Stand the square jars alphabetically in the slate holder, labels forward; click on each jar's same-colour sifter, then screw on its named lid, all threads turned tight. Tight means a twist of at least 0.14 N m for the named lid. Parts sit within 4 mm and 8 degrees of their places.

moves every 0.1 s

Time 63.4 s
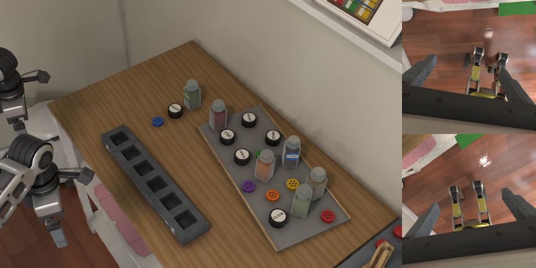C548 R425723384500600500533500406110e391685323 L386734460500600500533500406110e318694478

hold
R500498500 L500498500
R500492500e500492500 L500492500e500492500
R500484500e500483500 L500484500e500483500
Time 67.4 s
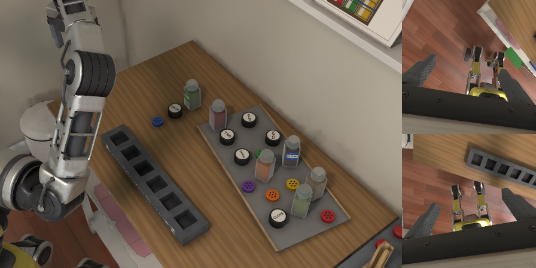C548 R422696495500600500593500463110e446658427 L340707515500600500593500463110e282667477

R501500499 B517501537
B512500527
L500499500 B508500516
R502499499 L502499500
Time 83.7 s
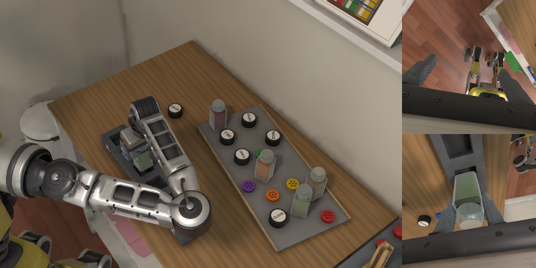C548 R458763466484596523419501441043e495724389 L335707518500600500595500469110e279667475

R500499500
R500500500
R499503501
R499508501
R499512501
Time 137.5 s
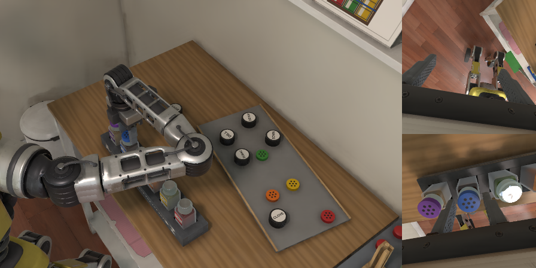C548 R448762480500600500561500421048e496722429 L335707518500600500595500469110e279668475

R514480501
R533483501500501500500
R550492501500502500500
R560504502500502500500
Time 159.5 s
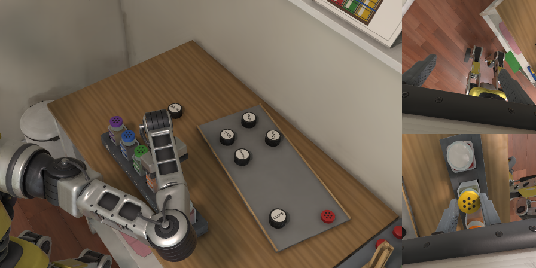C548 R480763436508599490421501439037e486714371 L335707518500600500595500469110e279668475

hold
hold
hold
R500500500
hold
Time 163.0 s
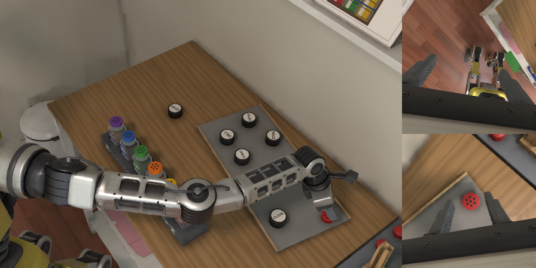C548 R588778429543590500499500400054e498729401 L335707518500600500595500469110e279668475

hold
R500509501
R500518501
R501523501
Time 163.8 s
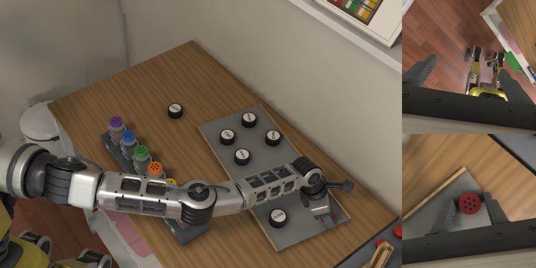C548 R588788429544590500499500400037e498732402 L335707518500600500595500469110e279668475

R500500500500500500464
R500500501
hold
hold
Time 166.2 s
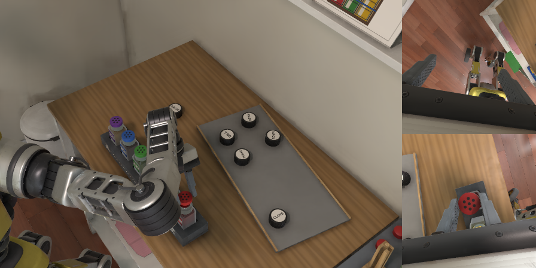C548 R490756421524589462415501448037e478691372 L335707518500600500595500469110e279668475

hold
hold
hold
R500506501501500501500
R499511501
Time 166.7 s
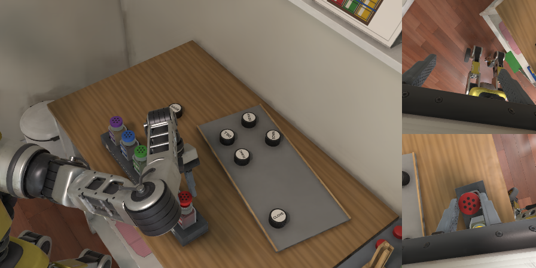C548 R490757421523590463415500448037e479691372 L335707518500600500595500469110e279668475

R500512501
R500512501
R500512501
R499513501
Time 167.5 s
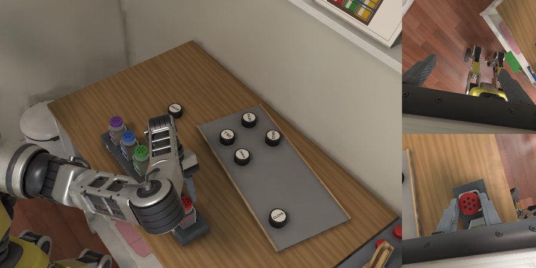C548 R490763421524589462415501448037e481692373 L335707518500600500595500469110e279668475

hold
hold
hold
R500500500500500500500
hold
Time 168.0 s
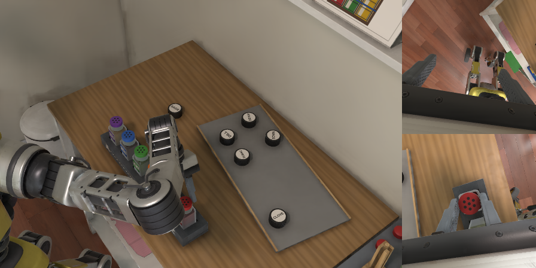C548 R490762421523590462415500448037e480692373 L335707518500600500595500469110e279668475

hold
hold
R500500500500500500511
hold
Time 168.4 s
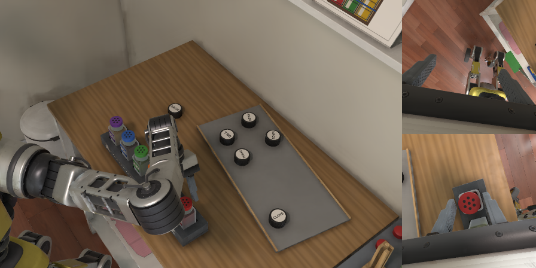C548 R490762421523590462415500448047e480692373 L335707518500600500595500469110e279668475

hold
hold
R501496501
R502487501501499501500
R508477503501497501500
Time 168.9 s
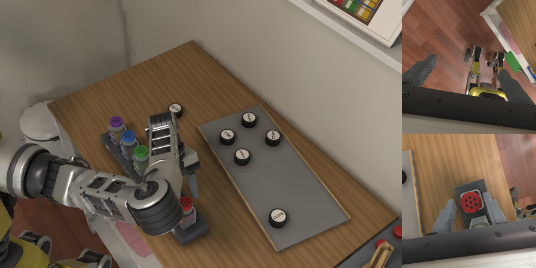C548 R491759422523590463415500447048e479691372 L335707518500600500595500469110e279668475

R521469506501493500500e493493497
R536472513501487501500e496490504
R548486521501479501500e506499511
R553502530501472501500e517512514
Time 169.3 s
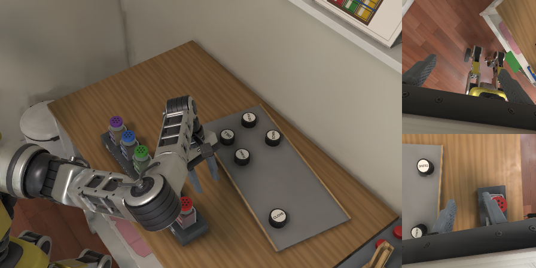C548 R504750427528591469426500432048e479689373 L335707518500600500595500469110e279668475

R552513538502468502500e522521517
R547518545502465502500
R540519550501463501500
R532518549501466501516
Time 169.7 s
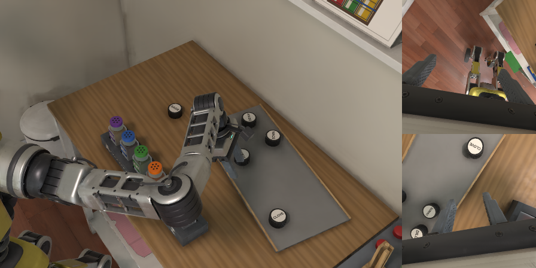C548 R526757448536593490474499404050e489700382 L335707518500600500595500469110e279668475

R521514539501475501500
R513510530501483501500
R510507526501485500500
R510507525501486500500e511558520
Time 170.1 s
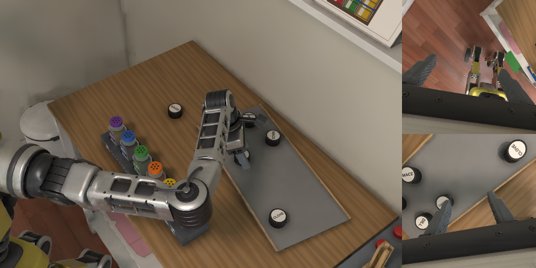C548 R532760460536593500500500400064e495714390 L335707518500600500595500469110e279668475

R510509525500486501500e508573529
R509511530500486502500
R508508536500484501500
R508508538500483500500
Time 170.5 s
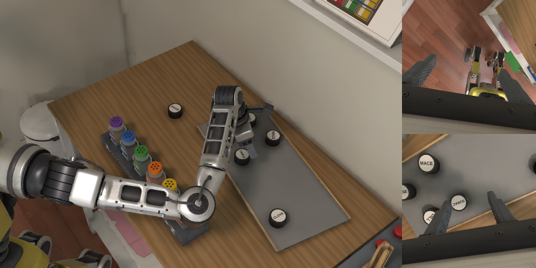C548 R536764474533594508522500403064e497738403 L335707518500600500595500469110e279668475

R509511546500481500500
R509513557500479501500
R506514563499479501500
R504514563499481500500
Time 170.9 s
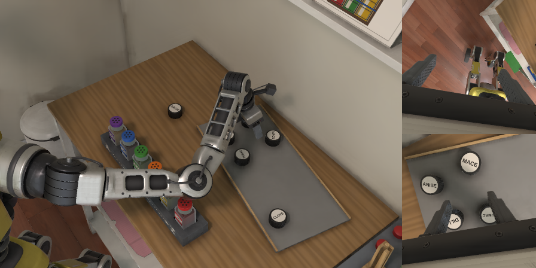C548 R539770497527595516550500413064e495743425 L335707518500600500595500469110e279668475

R503514559500485500500
R502514552501488500500
R501512540501492500500
R501511528500495500500
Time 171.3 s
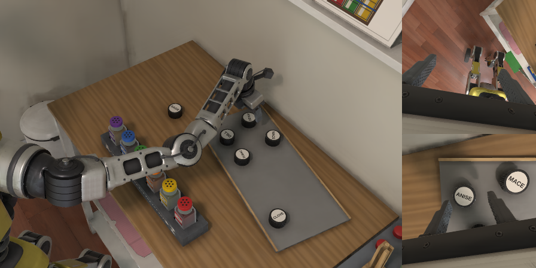C548 R539775517523595519563500422064e488739446 L335707518500600500595500469110e279668475

R501507515
R501503505501500499500
R501500500
hold
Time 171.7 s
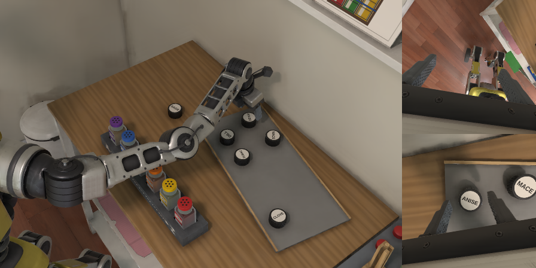C548 R540777520524595520564500423064e486737451 L335707518500600500595500469110e279668475

R500501500
R500508500
R500516500
R500521500
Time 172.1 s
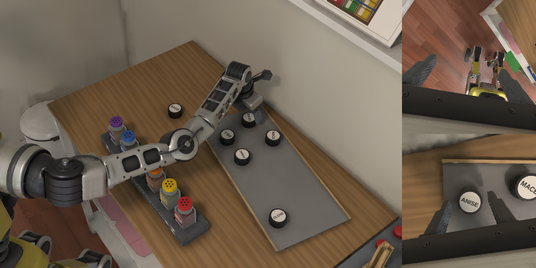C548 R540781520524595520564500423064e486739450 L335707518500600500595500469110e279668475

R500520500
R500514500
R500507500500500500460
R500503500500500500460
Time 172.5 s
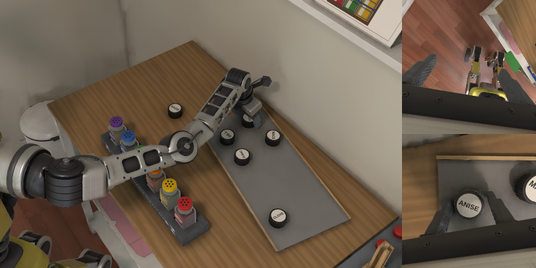C548 R540786520524595520564500423062e485741450 L335707518500600500595500469110e279668475

R500501500500500500460
R500501500500500500490
R500501500500500500490
R500501500500500500490
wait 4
R493490498500499500500
R484480496500497500500
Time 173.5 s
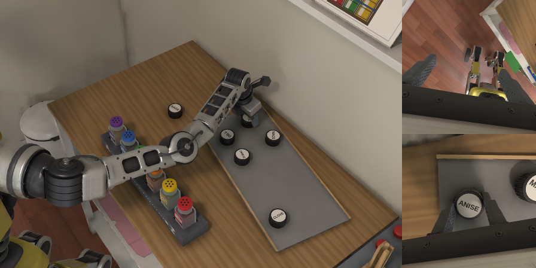C548 R538785519524595520564500423047e486742449 L335707518500600500595500469110e279668475

R471475493500494500500
R459476491500490501500
R447477489500486501500
R439478487499482501500
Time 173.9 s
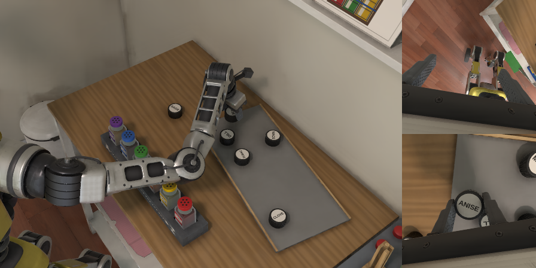C548 R522775516521595524574500433047e490745437 L335707518500600500595500469110e279668475

R434480486499479500500
R433481486500476501500e507497480
R432481486500475501500e508489483
R432482485499474501500e506487491
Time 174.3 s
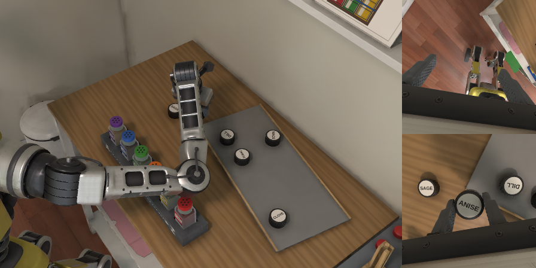C548 R494766510513595529592500461047e494744428 L335707518500600500595500469110e279668475

R432482485499474501500e504488497
R432482486500474501500e502488503
R432481486500475501500e501486509
R432482485500477501500e499485515
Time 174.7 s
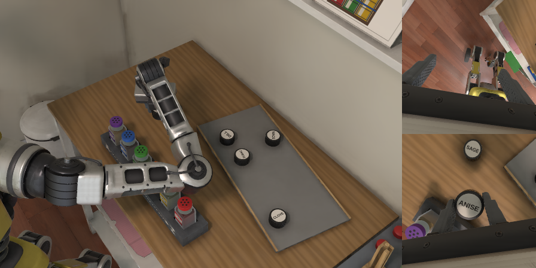C548 R466759503502595531600499497047e495739429 L335707518500600500595500469110e279668475

R436484486500481501500e497485520
R442487487500484501500e494487524
R453492490500488501500e495488520
R465498492500492500500e495491516
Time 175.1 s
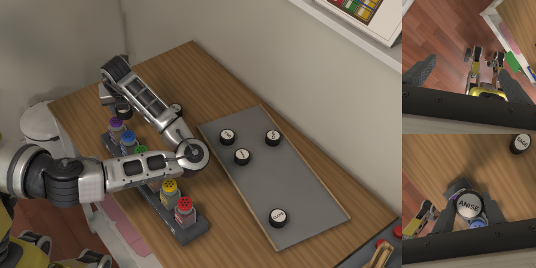C548 R442754498494595531598500520047e493733437 L335707518500600500595500469110e279668475

R480500496
R493500499
hold
hold
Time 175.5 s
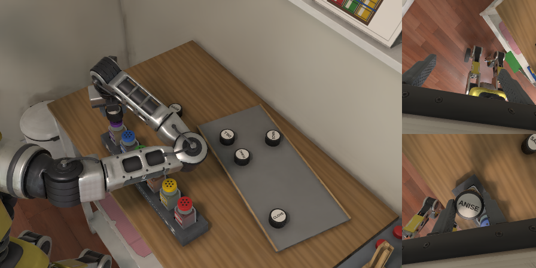C548 R437754496493595530597499523047e492732440 L335707518500600500595500469110e279668475

R500500500
R500501500
R500506500
R500513499
R500516499
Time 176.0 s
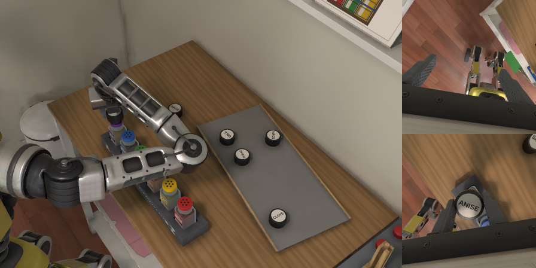C548 R437756496493595531597500523047e492734439 L335707518500600500595500469110e279668475

R500516500
R500514500
R500512500
R501508500500510501500
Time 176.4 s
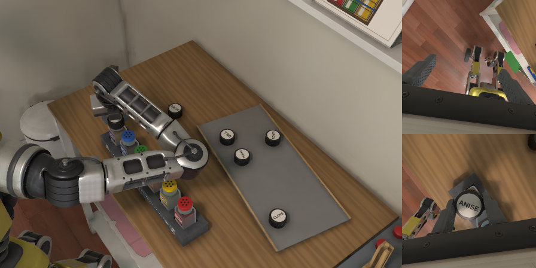C548 R437763496493595531597500523047e493736437 L335707518500600500595500469110e279668475

R501504500499524501500
R501503500499537500500e493497517
R501504500499545500500e495482519
R501504499499549500500e494469521
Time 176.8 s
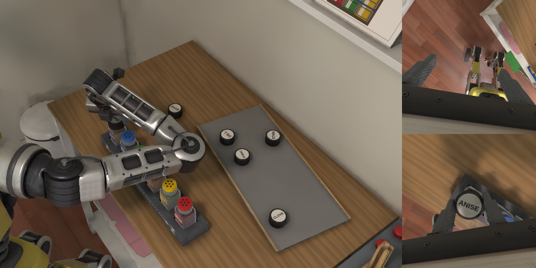C548 R437763496508595531597500475047e491733443 L335707518500600500595500469110e279668475

R501504499499551501500e493461521
R501504499499551501500e490458519
R501504498499551501500e487461518
R501504498499551501500e485465516
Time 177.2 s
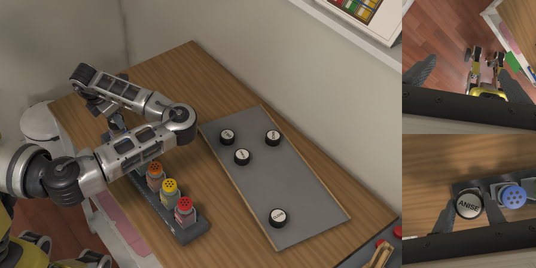C548 R438763496526595517555500416047e486716451 L335707518500600500595500469110e279668475

R501504498499550501500e485472514
R501504498500550501500e486476511
R500504498500551500500e488484510
R500504498500551500500e492495508
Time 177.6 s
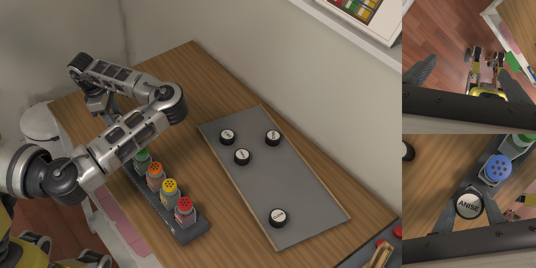C548 R438763495531595495484500401047e480706456 L335707518500600500595500469110e279668475

R500504498500551501500e496501505
R499504498500551501500
R499504498500551500500
R498504499500550500500
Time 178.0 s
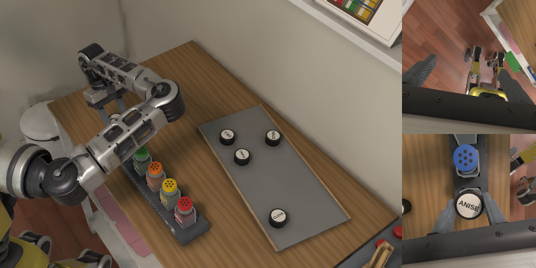C548 R438763494519595476422500438047e479706458 L335707518500600500595500469110e279668475

R498504499500551500500
R498504500501551500500
R499504500501551500500e511501486
R499504501500551500500e512499483
